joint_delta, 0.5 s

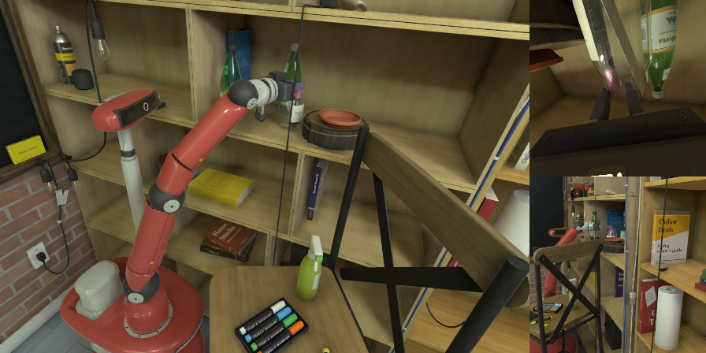R joints -22 13 31 33 21 50 157, 397 423 1250, 36 93 -1, -93 36 -3, 26. Torso joints 183. Camera 643 -464 1466, -30 80 -52, 92 38 6

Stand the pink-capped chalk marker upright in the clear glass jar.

R679391491607724548407500
